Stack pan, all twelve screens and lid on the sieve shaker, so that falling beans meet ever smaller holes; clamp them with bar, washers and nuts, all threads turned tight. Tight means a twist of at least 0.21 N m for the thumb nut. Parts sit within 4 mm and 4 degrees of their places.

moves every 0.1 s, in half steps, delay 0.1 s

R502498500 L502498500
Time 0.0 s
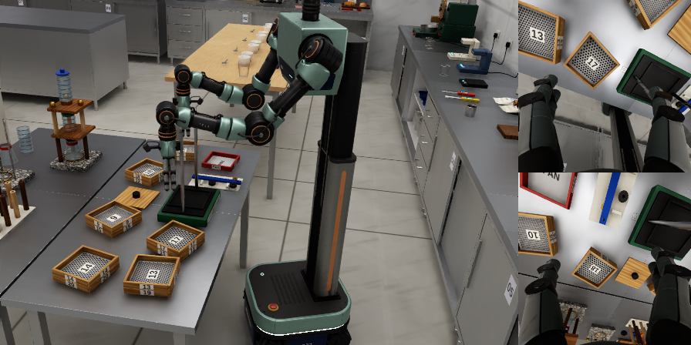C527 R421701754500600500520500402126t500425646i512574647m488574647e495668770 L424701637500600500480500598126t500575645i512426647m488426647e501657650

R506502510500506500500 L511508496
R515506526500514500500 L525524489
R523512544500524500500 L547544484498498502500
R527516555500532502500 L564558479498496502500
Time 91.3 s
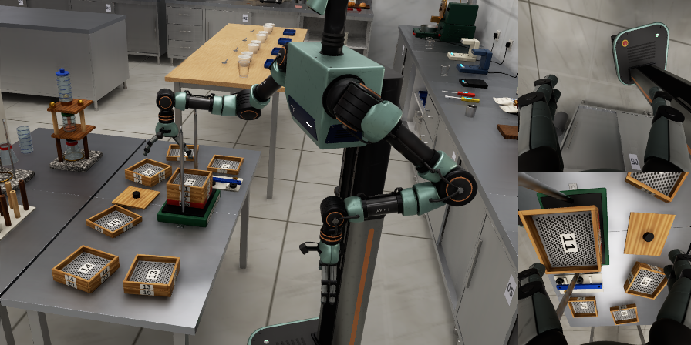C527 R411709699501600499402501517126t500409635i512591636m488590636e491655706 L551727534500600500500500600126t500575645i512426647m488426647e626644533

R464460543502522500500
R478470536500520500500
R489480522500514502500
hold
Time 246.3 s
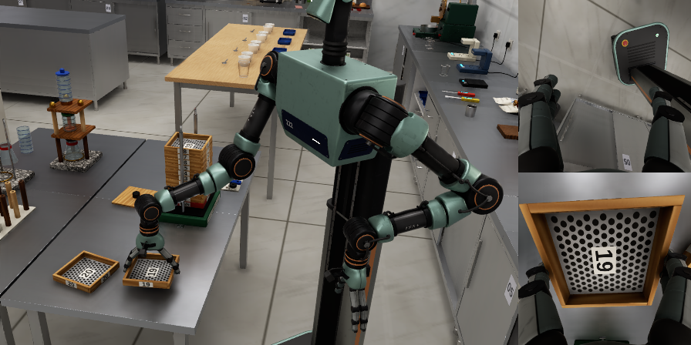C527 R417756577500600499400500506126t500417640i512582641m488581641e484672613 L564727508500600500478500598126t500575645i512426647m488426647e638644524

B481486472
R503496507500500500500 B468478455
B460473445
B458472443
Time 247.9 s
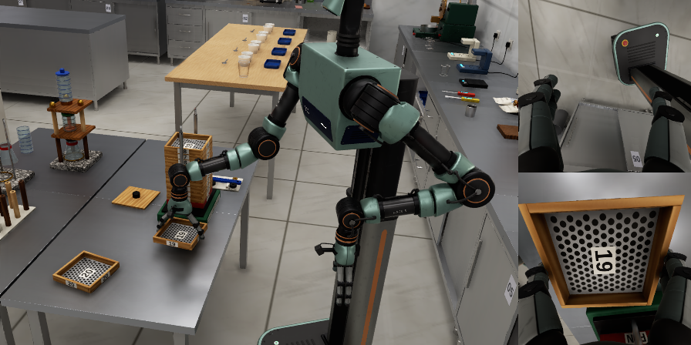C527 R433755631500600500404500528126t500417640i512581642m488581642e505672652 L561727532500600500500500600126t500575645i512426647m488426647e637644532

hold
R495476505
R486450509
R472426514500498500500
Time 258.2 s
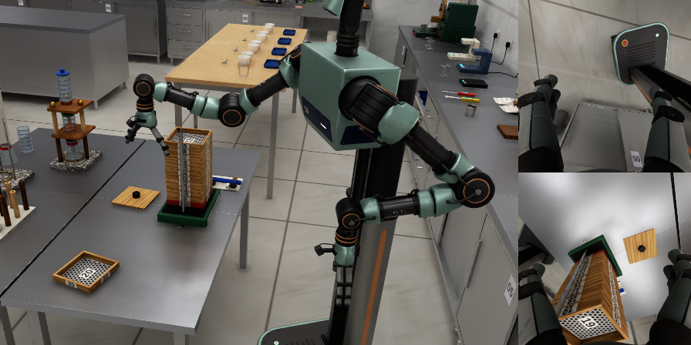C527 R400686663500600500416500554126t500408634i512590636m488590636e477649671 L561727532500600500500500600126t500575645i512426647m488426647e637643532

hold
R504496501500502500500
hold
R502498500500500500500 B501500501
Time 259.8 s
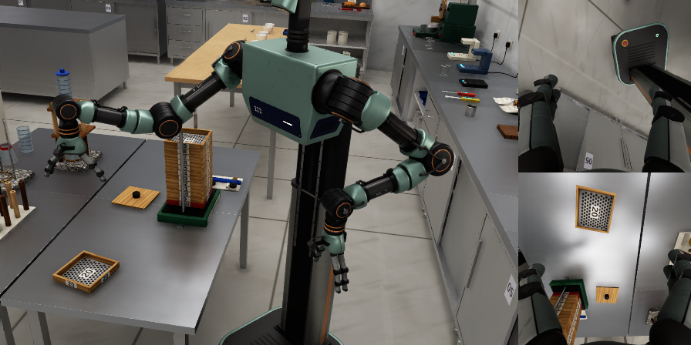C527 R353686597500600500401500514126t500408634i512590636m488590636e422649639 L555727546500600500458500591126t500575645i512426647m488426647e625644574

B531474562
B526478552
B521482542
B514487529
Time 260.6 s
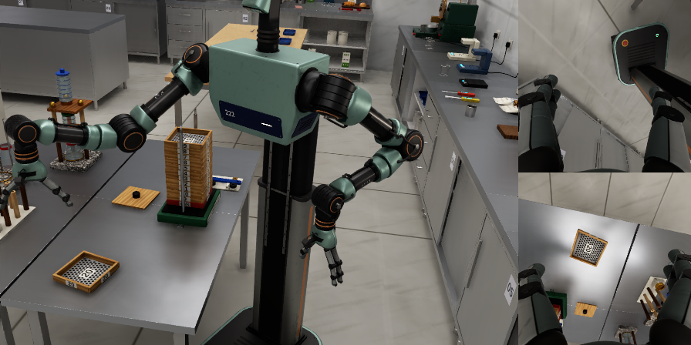C527 R342686558500600500400500492126t500408634i512590636m488590636e398649610 L550727551500600500439500580126t500575645i512426647m488426647e610643596

hold
hold
hold
hold
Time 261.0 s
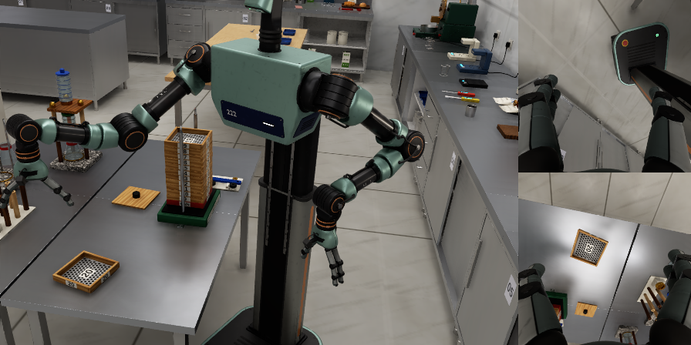C527 R342686558500600500400500492126t500408634i512590636m488590636e398649610 L550727551500600500439500580126t500575645i512426647m488426647e610644596

hold
hold
R508516508500504500500
R513538515500508500500
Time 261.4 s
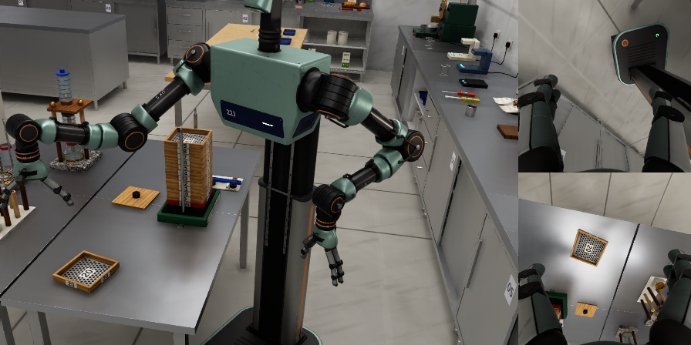C527 R342686558500600500400500492126t500408634i512590636m488590636e398649610 L550727551500600500439500580126t500575645i512426647m488426647e610643596

R519562525500512500500
R524578530500516500500
R527588535500518500500
R527588535498520502500
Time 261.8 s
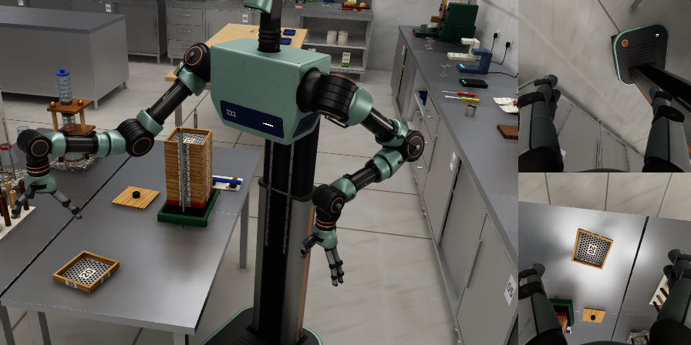C527 R347701563500600501400500502126t500408634i512590636m488590636e402655616 L550727551500600500439500580126t500575645i512426647m488426647e610643596

R529592535498520500500
R531594535500520500500
R529592535500518500500
R529590535500518500500
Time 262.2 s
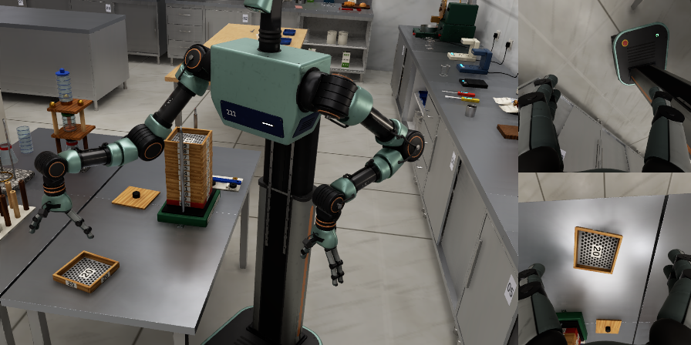C527 R352720570500600500401500517126t500408634i512590636m488590636e408663625 L550727551500600500439500580126t500575645i512426647m488426647e610643596

R529594535500520500500
R528590533500520502500
R530588533500518500500
R526580530500516500500
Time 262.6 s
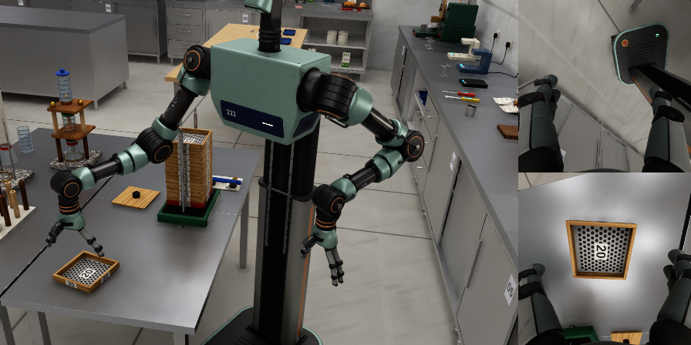C527 R358740577500600500405500531126t500408634i512590636m488590636e414668631 L550727551500600500439500580126t500575645i512426647m488426647e610644596

R520560523498512502500
R515544518500510502500
R508520510
hold
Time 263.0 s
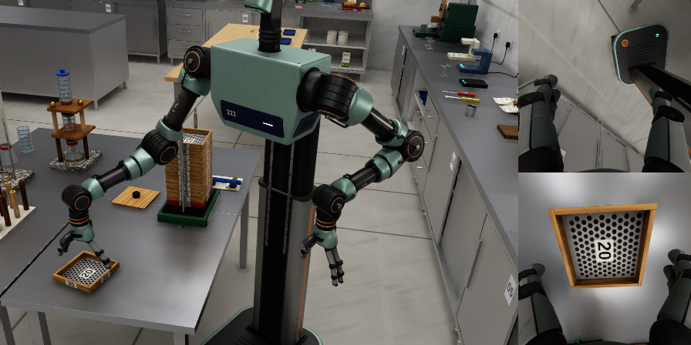C527 R362753582500600500408500539126t500408634i512590636m488590636e418670633 L550727551500600500439500580126t500575645i512426647m488426647e610644596

R500498500
hold
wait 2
R502510500498500500500
R500524500
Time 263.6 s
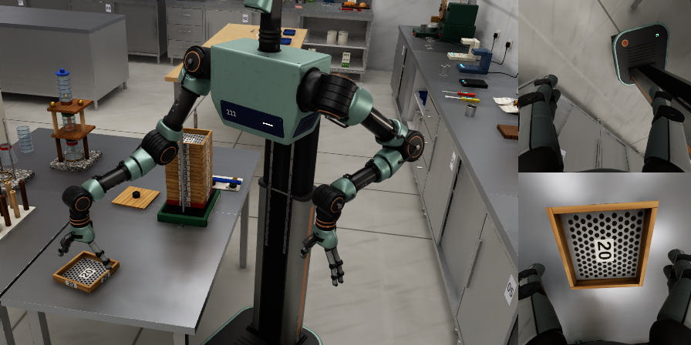C527 R362753582500600500408500539126t500408634i512590636m488590636e418671633 L550727551500600500439500580126t500575645i512426647m488426647e610644596

R500534500
R500536500
R500534500
R500526500500498500500
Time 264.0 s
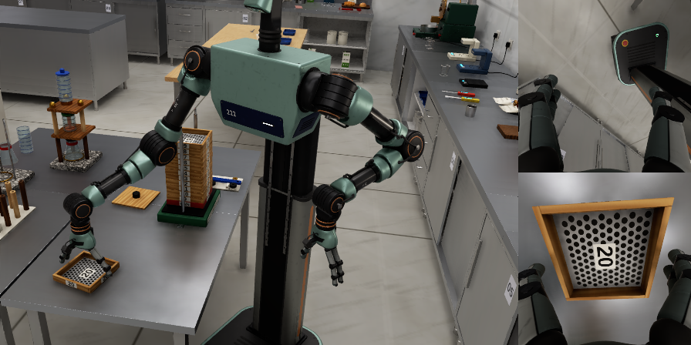C527 R362761581500600500408500539126t500408634i512590636m488590636e417670629 L550727551500600500439500580126t500575645i512426647m488426647e610644596

R502514502
R502504502500500500500
hold
hold
Rt500505504i500495504m500495504
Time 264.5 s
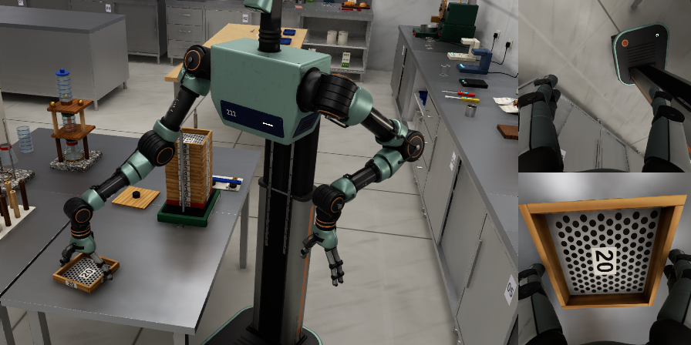C527 R362763581500600500408500538126t500408634i512590636m488590636e416669627 L550727551500600500439500580126t500575645i512426647m488426647e610644596

hold
Rt500505504i500495504m500495504
Rt500506504i500494504m500494504
Rt500506504i500494504m500494504
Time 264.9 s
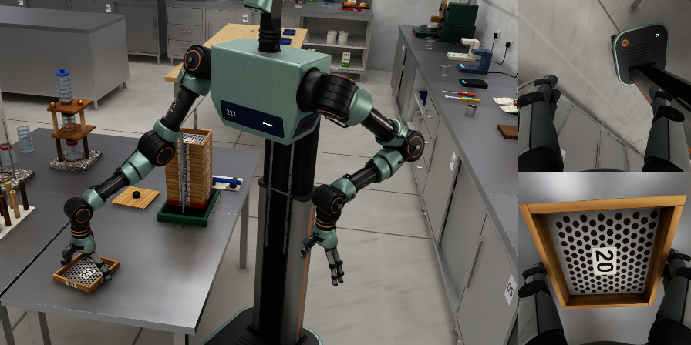C527 R362763581500600500408500538126t500413638i512586640m488586640e416669627 L550727551500600500439500580126t500575645i512426647m488426647e610644596

Rt500501501i500498501m500498501
Rt500511505i500490504m500490504
Rt500524509i500481507m500481507
Rt500534511i500474509m500474509
Rt500532510
R500486502
R498464502
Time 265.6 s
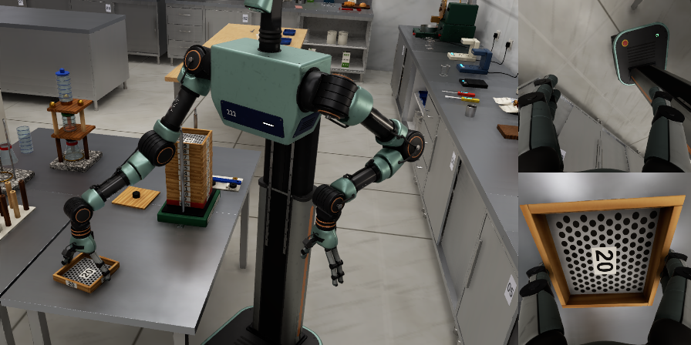C527 R362763581500600500408500538126t500417641i512582641m488582641e416669627 L550727551500600500439500580126t500575645i512426647m488426647e610644596

R491432504
R484408509500498500500
R475394513500494500500
R468390517500494500500
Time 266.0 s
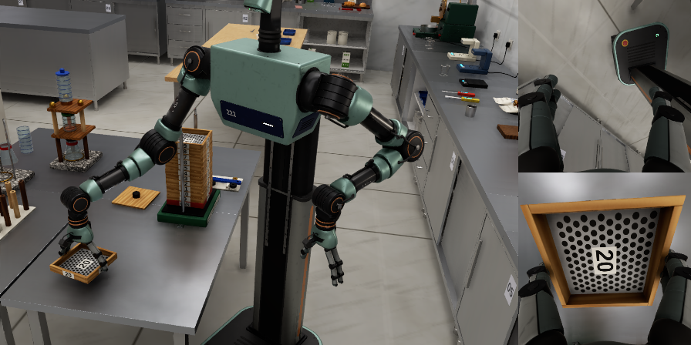C527 R360751582500600500407500538126t500418641i512582641m488582641e417670633 L550727551500600500439500580126t500575645i512426647m488426647e610644596

R463392519500494500500
R461392518500494500500
R461394518500494500500
R463392519500494500500
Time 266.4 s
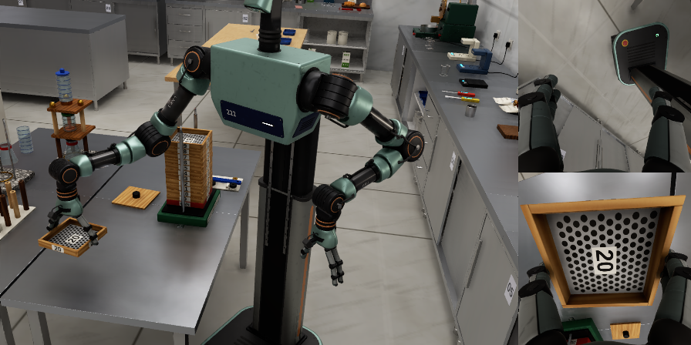C527 R353729586500600499406500533126t500418641i512582641m488582641e410666641 L550727551500600500439500580126t500575645i512426647m488426647e610644596

R463392519500494500500
R463390519500494500500
R463392519500494498500
R464396517500494498500
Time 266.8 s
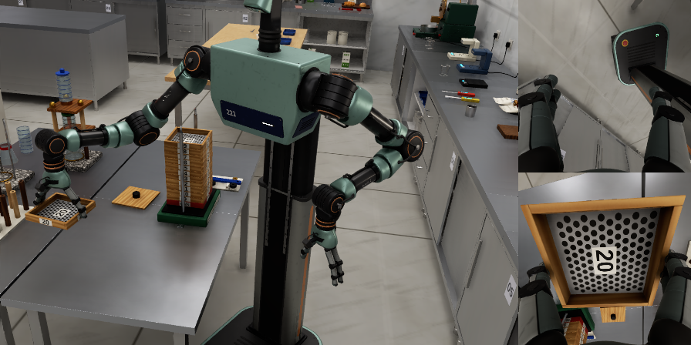C527 R344706589500600499404500529126t500418641i512582641m488582641e400658646 L550727551500600500439500580126t500575645i512426647m488426647e610644596

R470410514500496500500
R479432512500496500500
R488458508
R495478505
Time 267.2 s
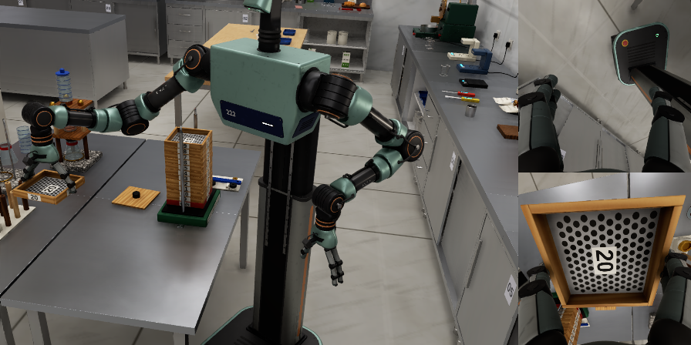C527 R338688592500600499403501526126t500418641i512582641m488582641e392650647 L550727551500600500439500580126t500575645i512426647m488426647e610644596

hold
hold
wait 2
R504494501 L502494500
R504480501e500484498 L502482500e500482500
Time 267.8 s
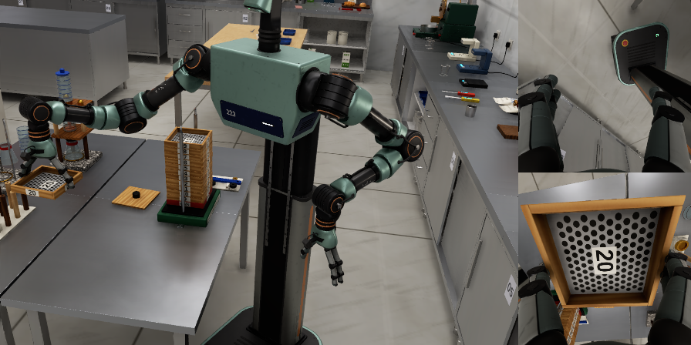C527 R337686593501600499403501525126t500418641i512583641m488582641e391649646 L550727551500600500439500580126t500575645i512426647m488426647e610644596

R502462500e500466498 L502466500e500466500
R502450500e500456498 L504454501e500456500
R504452501e500458500 L504456501e500456498
R504460501e502460500 L504464501e495462503
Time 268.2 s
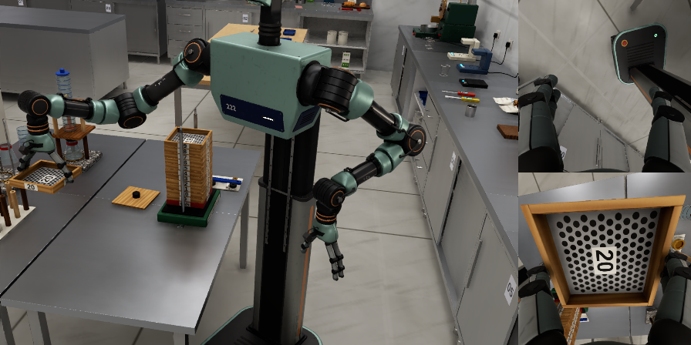C527 R337680593501600500403501525126t500418641i512582641m488582641e391643646 L550721551500600500439500580126t500575645i512426647m488426647e611638596

R502476500e502476500 L502480500e495476505
hold
hold
Rt500529509i500474509m500474509
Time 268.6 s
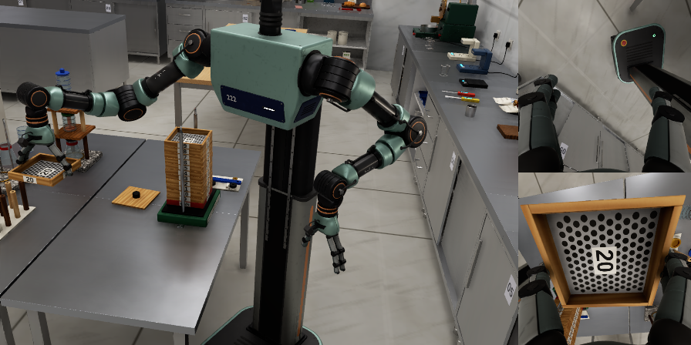C527 R337675593501600499403501525126t500418641i512582641m488582641e391638646 L550716551500600500439500580126t500575645i512426647m488426647e610632596

hold
hold
B497500500
B490498500
B479496500
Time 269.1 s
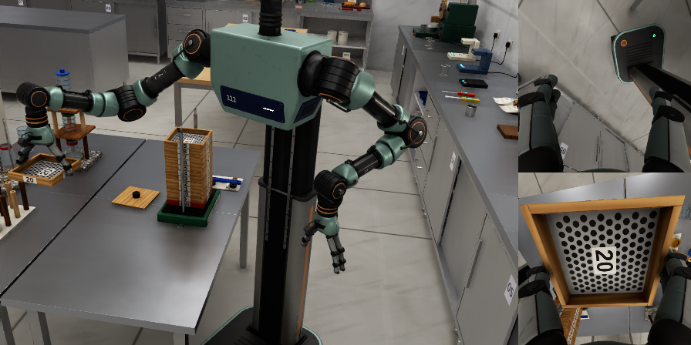C527 R337675593501600499403501525126t500417640i512582641m488582641e392638646 L550716551500600500439500580126t500575645i512426647m488426647e610632596

B469494500
B460493500
B453491500
B446490500
